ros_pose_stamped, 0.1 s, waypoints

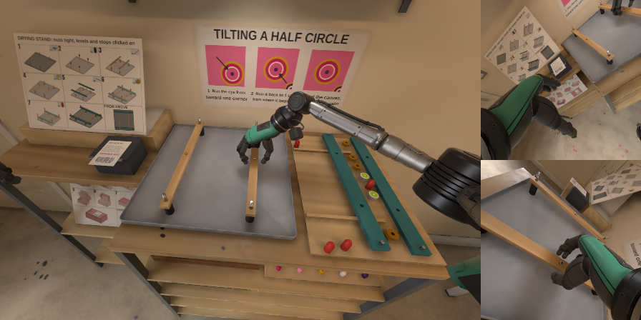R 558 -198 58, 0 1 -100, 37 93 1, 41, tips 14 20 124, 24 75 126, 6 75 125, -10 41 62, -22 40 56. L 398 323 218, 0 -1 -100, -93 37 0, 96, tips 15 12 123, 21 -106 124, 4 -106 125, -13 -107 122, -28 -104 102. Base. Head -15 38. Camera 122 -22 490, 70 -21 -68, -26 -97 2
right_pose: {position: {x: 0.5584, y: -0.1977, z: 0.0578}, orientation: {x: -0.188, y: -0.982, z: -0.004, w: 0.002}}
right_gripper: {position: 0.0407}
right_thumb: {thumb_x: 0.0144, thumb_y: 0.0195, thumb_z: 0.1237}
right_index: {index_x: 0.0235, index_y: 0.0750, index_z: 0.1256}
right_middle: {middle_x: 0.0057, middle_y: 0.0755, middle_z: 0.1253}
right_ring: {ring_x: -0.0100, ring_y: 0.0406, ring_z: 0.0618}
right_little: {little_x: -0.0216, little_y: 0.0395, little_z: 0.0560}
left_pose: {position: {x: 0.3981, y: 0.3229, z: 0.2176}, orientation: {x: 0.562, y: -0.827, z: 0.003, w: 0.004}}
left_gripper: {position: 0.0960}
left_thumb: {thumb_x: 0.0150, thumb_y: 0.0120, thumb_z: 0.1231}
left_index: {index_x: 0.0211, index_y: -0.1057, index_z: 0.1242}
left_middle: {middle_x: 0.0040, middle_y: -0.1062, middle_z: 0.1253}
left_ring: {ring_x: -0.0125, ring_y: -0.1069, ring_z: 0.1215}
left_little: {little_x: -0.0281, little_y: -0.1044, little_z: 0.1022}
base: {forward: 0.0000, left: 0.0000, turn_left: 0.000}
head: {pan: -0.263, tilt: 0.663}

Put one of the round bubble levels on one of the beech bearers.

right_pose: {position: {x: 0.5566, y: -0.2037, z: 0.1020}, orientation: {x: -0.185, y: -0.983, z: -0.008, w: -0.003}}
right_gripper: {position: 0.0194}
right_thumb: {thumb_x: 0.0156, thumb_y: 0.0314, thumb_z: 0.1224}
right_index: {index_x: 0.0230, index_y: 0.0673, index_z: 0.1246}
right_middle: {middle_x: 0.0064, middle_y: 0.0687, middle_z: 0.1238}
right_ring: {ring_x: -0.0101, ring_y: 0.0402, ring_z: 0.0650}
right_little: {little_x: -0.0208, little_y: 0.0390, little_z: 0.0597}
left_pose: {position: {x: 0.3979, y: 0.3232, z: 0.2180}, orientation: {x: 0.562, y: -0.827, z: 0.003, w: 0.004}}
base: {forward: 0.0000, left: 0.0000, turn_left: -0.001}
head: {pan: -0.265, tilt: 0.662}
